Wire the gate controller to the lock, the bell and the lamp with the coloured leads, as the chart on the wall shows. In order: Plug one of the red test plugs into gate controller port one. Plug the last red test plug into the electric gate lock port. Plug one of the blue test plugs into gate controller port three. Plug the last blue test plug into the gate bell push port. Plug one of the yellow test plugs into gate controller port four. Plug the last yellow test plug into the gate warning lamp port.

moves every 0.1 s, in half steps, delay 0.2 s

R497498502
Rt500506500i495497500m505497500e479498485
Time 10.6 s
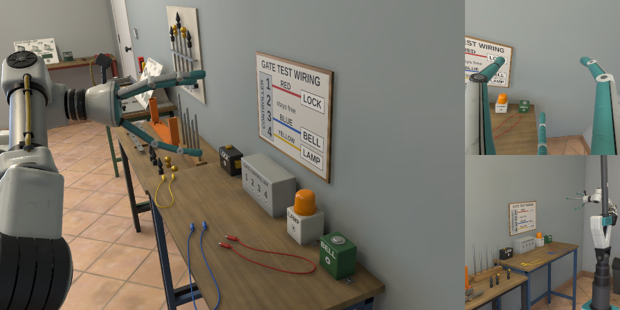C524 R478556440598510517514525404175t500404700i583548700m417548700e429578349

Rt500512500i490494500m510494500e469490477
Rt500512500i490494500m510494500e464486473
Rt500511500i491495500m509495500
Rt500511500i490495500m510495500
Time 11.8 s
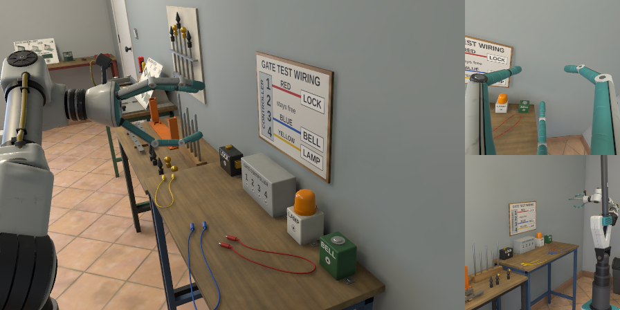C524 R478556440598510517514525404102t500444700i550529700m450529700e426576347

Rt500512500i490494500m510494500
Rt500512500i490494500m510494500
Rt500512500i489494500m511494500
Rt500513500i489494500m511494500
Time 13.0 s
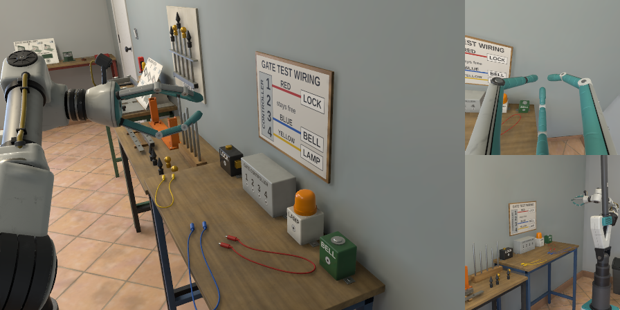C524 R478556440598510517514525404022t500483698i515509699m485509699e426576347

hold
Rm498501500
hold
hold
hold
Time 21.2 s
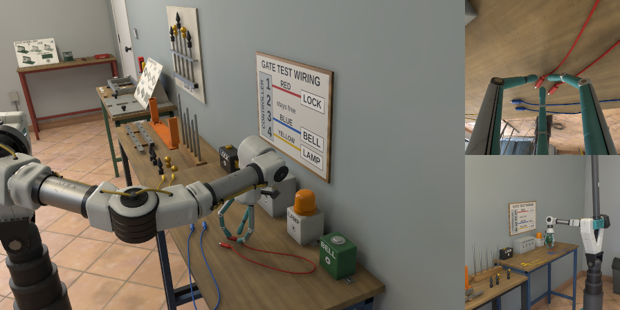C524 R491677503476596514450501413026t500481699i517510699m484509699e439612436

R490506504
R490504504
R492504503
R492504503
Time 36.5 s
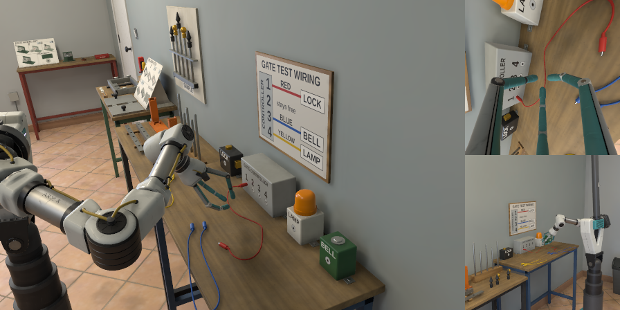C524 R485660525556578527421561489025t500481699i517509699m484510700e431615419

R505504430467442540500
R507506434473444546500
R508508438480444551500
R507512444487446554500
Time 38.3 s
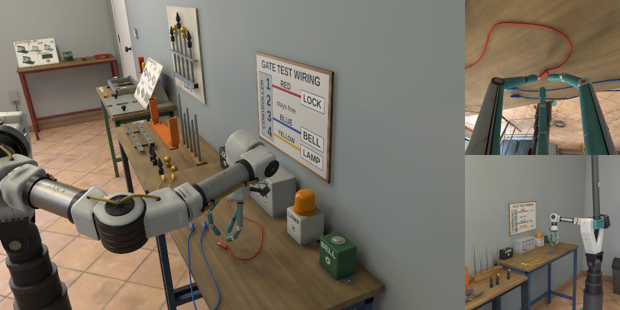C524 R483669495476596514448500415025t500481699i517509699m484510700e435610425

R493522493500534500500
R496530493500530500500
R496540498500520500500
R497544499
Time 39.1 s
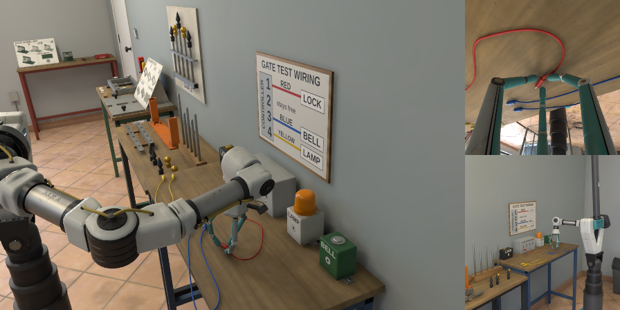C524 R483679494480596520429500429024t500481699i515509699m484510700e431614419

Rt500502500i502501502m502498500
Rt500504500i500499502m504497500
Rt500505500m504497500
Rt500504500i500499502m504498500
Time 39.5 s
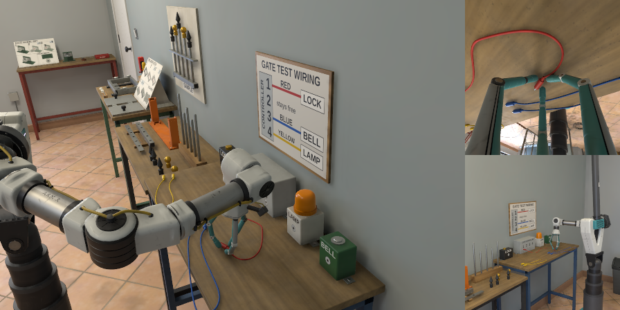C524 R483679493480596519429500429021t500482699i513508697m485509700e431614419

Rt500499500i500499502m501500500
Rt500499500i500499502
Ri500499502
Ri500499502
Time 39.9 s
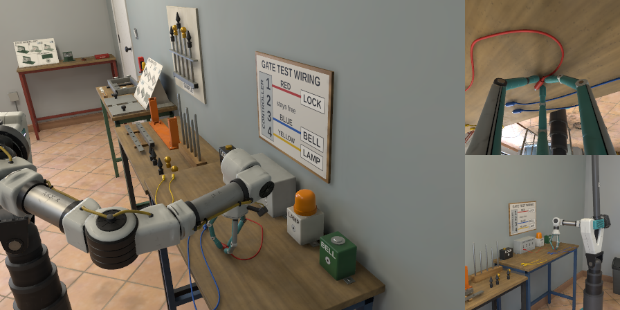C524 R483679493480596519429500429015t500485699i510506698m488508700e431615419

Ri499499502
Ri503501502
Rt500507498i496497499m509494497
Rt500514495i489492495m517490493
Rt500518493i482488491m521487490
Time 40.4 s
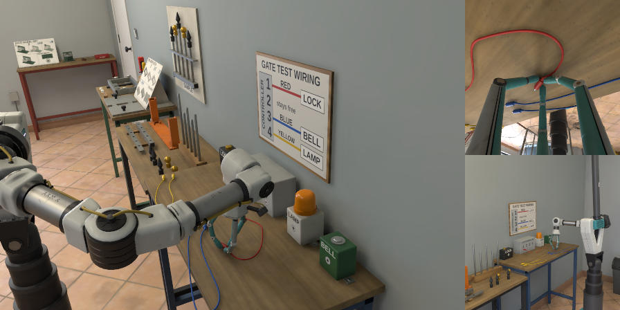C524 R483679494480596520429500429013t500484699i507505698m488508700e431615419

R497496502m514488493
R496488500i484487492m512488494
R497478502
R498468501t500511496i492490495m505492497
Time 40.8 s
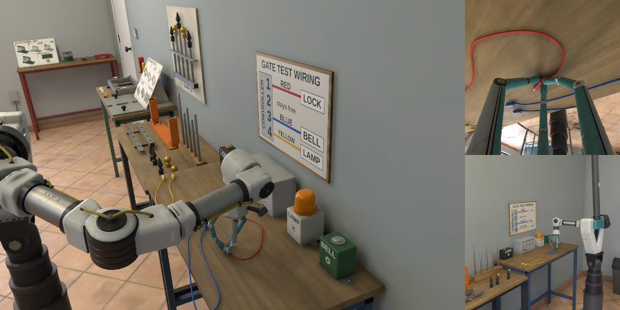C524 R483680494480596520429500429006t500487698i505505697m495506697e431615419

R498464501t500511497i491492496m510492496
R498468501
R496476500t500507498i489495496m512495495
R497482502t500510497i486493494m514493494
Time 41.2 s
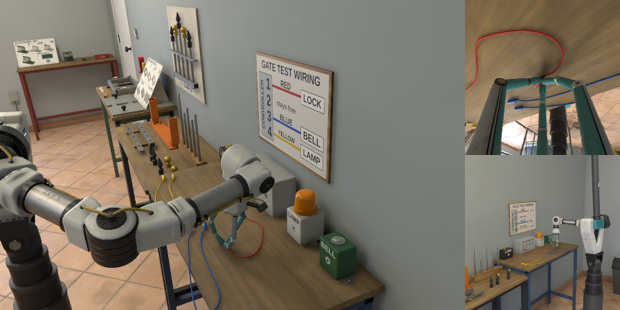C524 R483676494480596520429500429000t500492696i504501696m495502697e432613419

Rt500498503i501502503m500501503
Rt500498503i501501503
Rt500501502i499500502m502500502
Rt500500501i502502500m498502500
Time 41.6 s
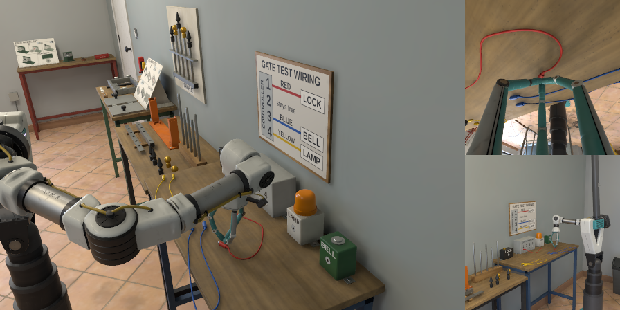C524 R483673494480596520429500429000t500493698i504502698m495502698e432612419

R498488501t500494500i507505500m493504500
R498474501t500489499i511507499m489506499
R497472502i509505500
hold
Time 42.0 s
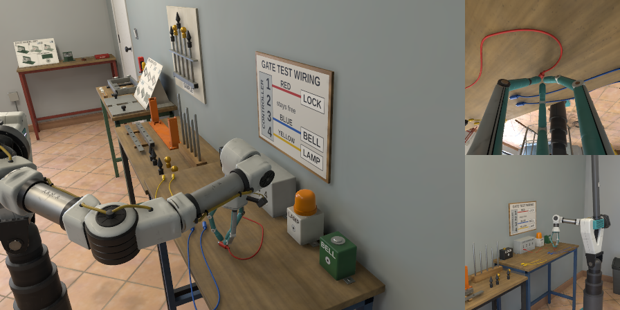C524 R483672494480596520429500429011t500488700i510506700m490506700e432612419

R496492500
hold
hold
hold
hold
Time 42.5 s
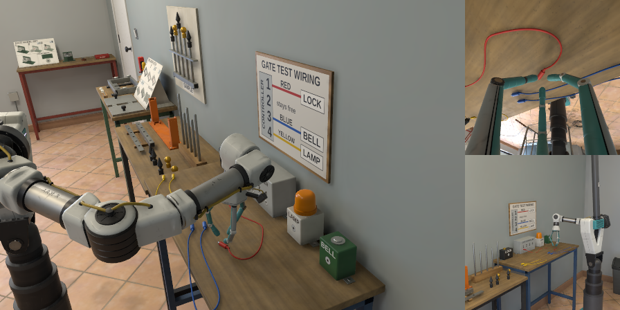C524 R482669494480596520429500429025t500481699i516509700m483509699e432611419

R497502502
R496508505
R493524507500502500500
R494538509
R494548506
R496548505
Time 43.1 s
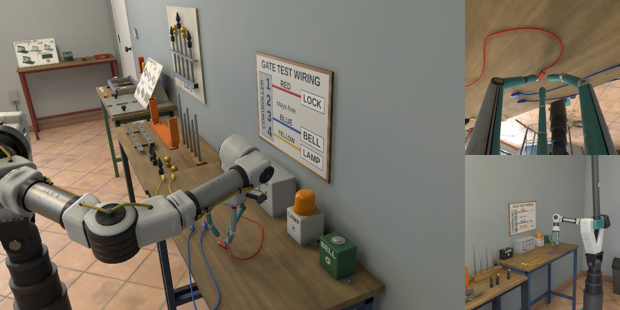C524 R482671494480596520429500429025t500481699i516509700m483509699e432611419

R497536502
R496522500499500498500
hold
R497508502
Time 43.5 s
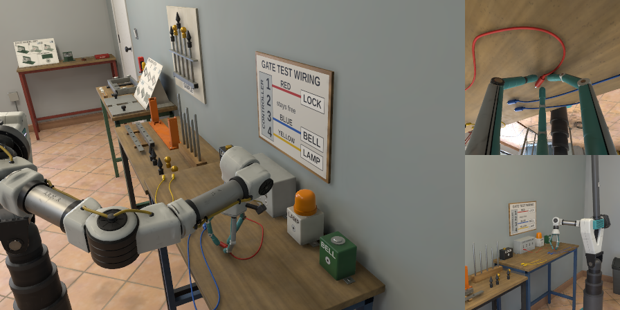C524 R482679495480596520429499430024t500481699i515509699m483509699e431615420

Rt500502500i502500502m502499500
Rt500504500i500499502m504498500
Ri500499502m504498500
Rt500504500i500499502m504498500
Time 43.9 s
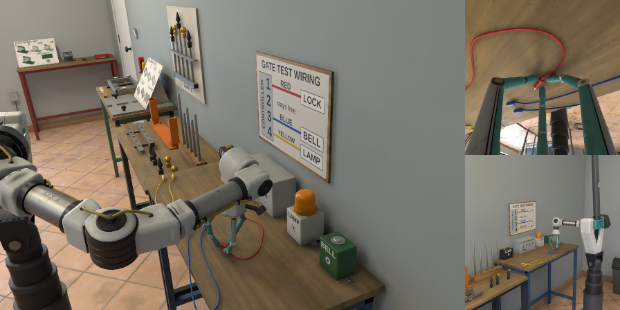C524 R482679495481596519429500430021t500482699i513509697m484509699e431615419

Rt500504500i500499502m504498500
Rt500499500i500499502m500499500
Ri500498502m499500500
Ri499498502
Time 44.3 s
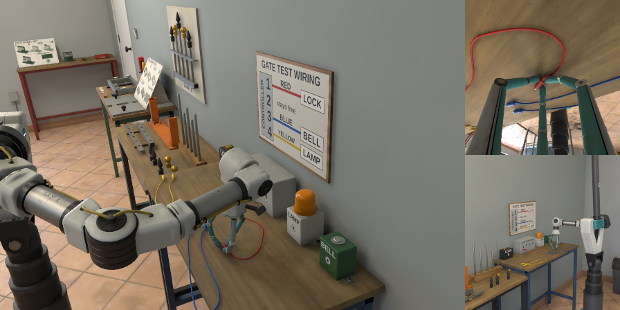C524 R482679495481596519429500430014t500486700i509507698m488508700e431615419

Ri503501502
Rt500506498i497497499m509495497
Rt500513496i489492495m517490493
Rt500518493i482488491m522487490
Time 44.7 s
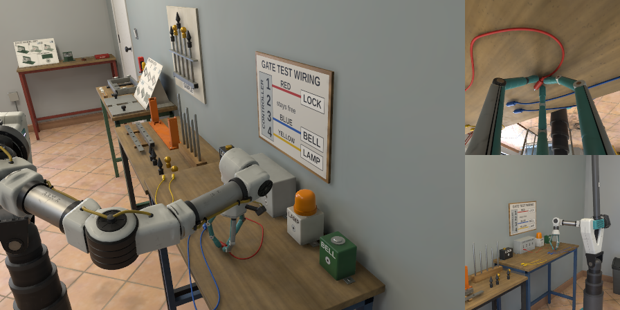C524 R482680495481596519429500430014t500484699i507506698m487508700e431615419

Rt500517494m514489493
R496496500i484488492m512489494
R496488500m511488494
R496476500
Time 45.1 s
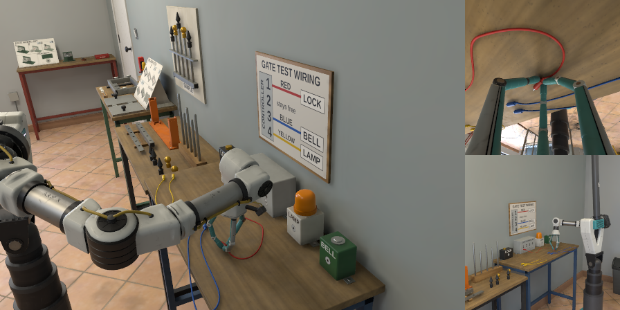C524 R482680495481596520429500430006t500487698i504505697m495506697e431615419

R498466501t500511497i492491496m505492498
R498464501i493491496
R498468501i492493496m511492495
R496476500i491493496
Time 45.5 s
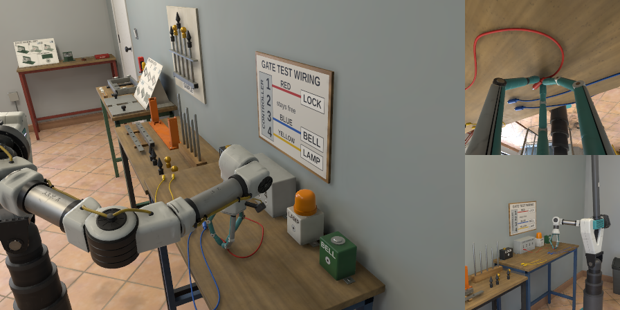C524 R482676495481596519429500430006t500486698i504504697m493505698e431614419

R497482502
hold
R498494501
hold
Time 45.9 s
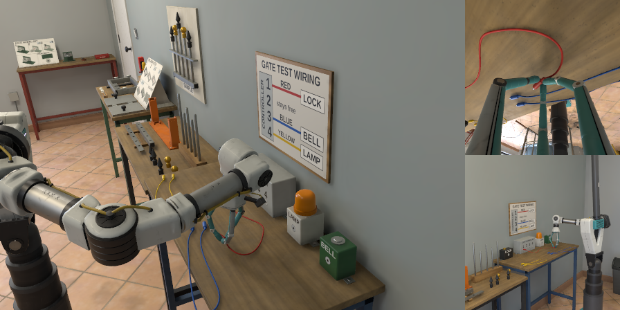C524 R482673495481596519429500430006t500486699i504505697m494505698e432612419

hold
R497492502t500519494i483488492m519487491
R496486505501502497500t500524491i477484487m525484487
R492472517501508490500
R484460531500518478500t500524490i476483486m525483486
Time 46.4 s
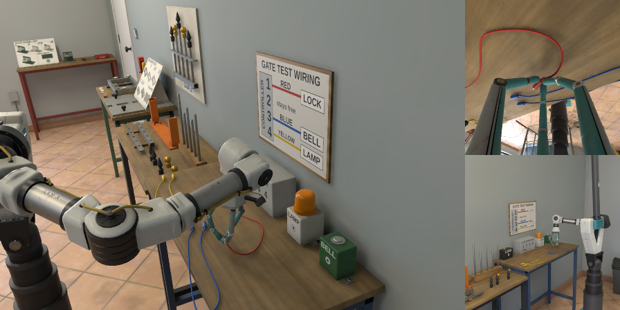C524 R482672495481596519429500430005t500487698i504505697m495505698e432612419

R472454556502530466500m525482486
R461456577504542455500
R456466595511550450500
R455472607518552450500
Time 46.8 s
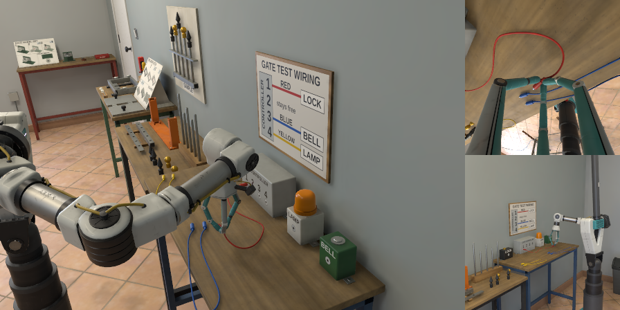C524 R480667501496598521422510439004t500488698i503505697m495506697e430610416

R454480617526554455500
R454486625533554462500
R454490629538552471500
R455492631542550480500
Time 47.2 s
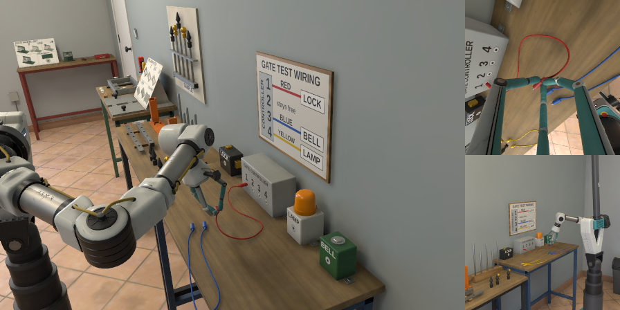C524 R476662519531591526414539467004t500488698i503505697m495506697e430610415

R460496630544548491500
R463498631546546501500e525550591
R467500630546542513500t500523491e518552595
R469502629545540521500t500526489i472481484m529479483e513552598
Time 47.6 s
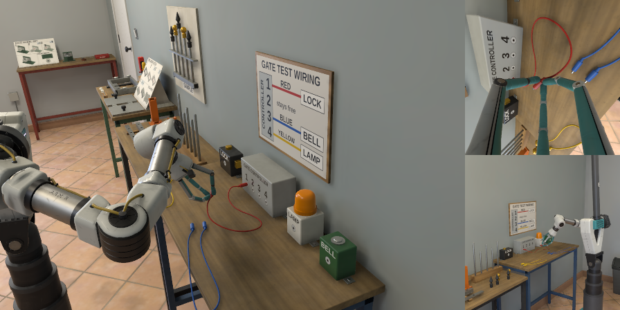C524 R470660542550579535415552504004t500488698i503505697m495506697e434617427

R471504630543538530500t500530487i468479480m532477480e506554603
R474506630541536538500t500533485i465477477m536475476
R477506631538536545500
R480508632536534548500
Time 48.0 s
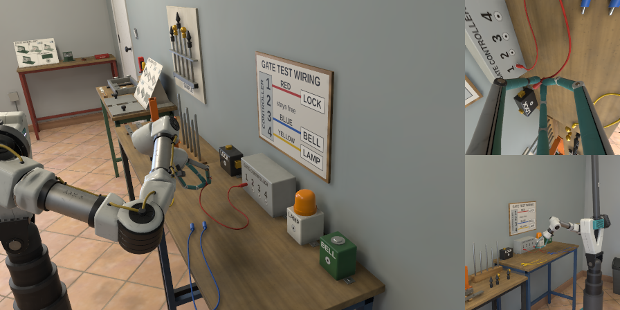C524 R465661564549576543414535536004t500488698i502505697m495505697e438626445

R483510632532534553500
R487512632528534555500
R491514631523536559500
R496518631522536560500
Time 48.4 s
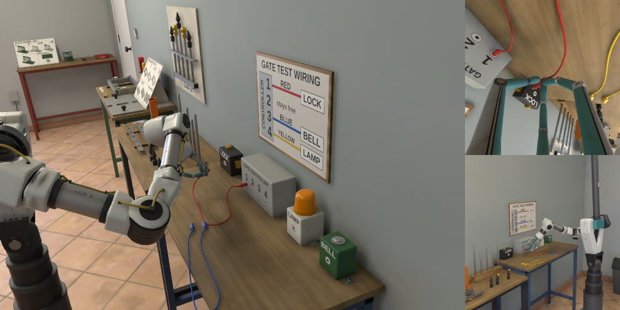C524 R461663587535579550418500557004t500488698i502505697m495506697e436634464

R503522624518534555500
R512526611515532550500
R521524589512526537500
R526522567510520527500
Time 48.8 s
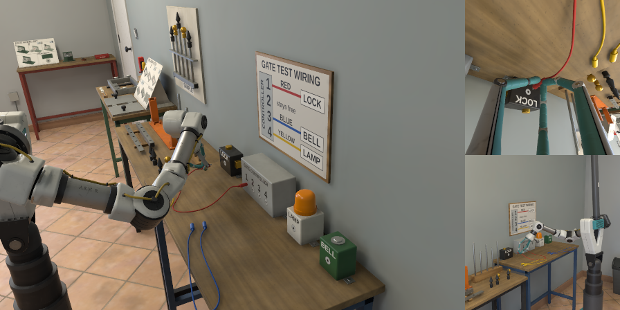C524 R460667609518583554437467571004t500488698i502505697m495505697e432638486

R523516540507512515500
R517510520t500529488i470479481m533477479
Rt500522492i477484487m525481486
hold
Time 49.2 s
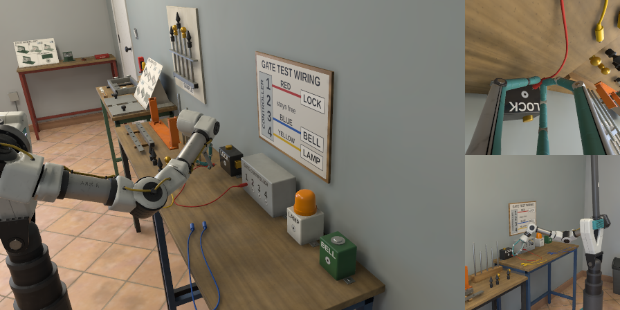C524 R464671620510582556452455575004t500488698i502505697m495505697e428637498

R498498501
R498498501499500498500t500523491
hold
hold
hold
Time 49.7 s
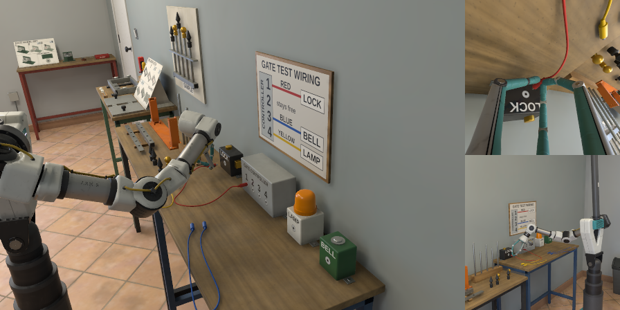C524 R465671621511582556452454575004t500487698i503505697m495505698e428637499

R506498501499498498500
R514500503501496497500
R522500505502494496500
R526500507502494496500
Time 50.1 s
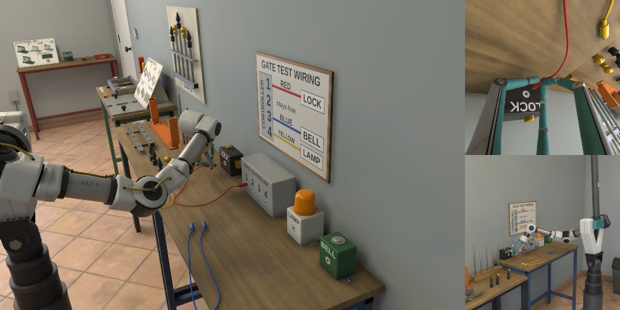C524 R466671621511582556451455575004t500487698i503505697m495505698e428637499

R527498509
R523498509
R518496510
R514496507
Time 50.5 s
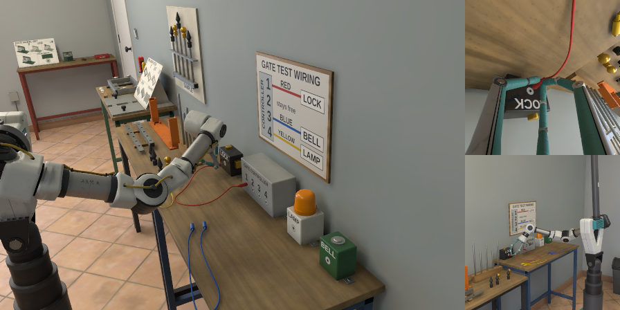C524 R470671622510581557448455573004t500487698i503505697m495505698e429635500

R514496507
R513498506501502497500
R514496507t500526489i473481483m529479482
R514496507501502494500t500529487i469479480m533477479
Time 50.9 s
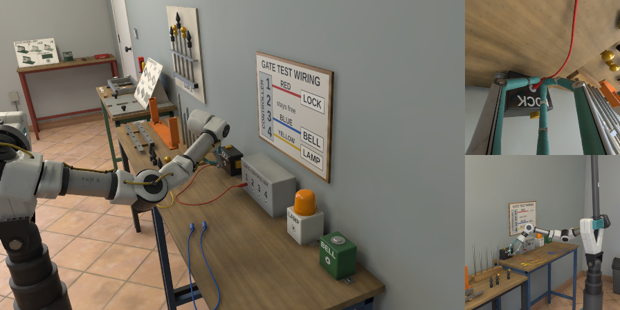C524 R473671623510581557448455573004t500487698i503505697m495505698e429633502

R513494506t500533485i465477477m536475476
R512496504501502494500m536476477
R512496507
R508498509502502496500
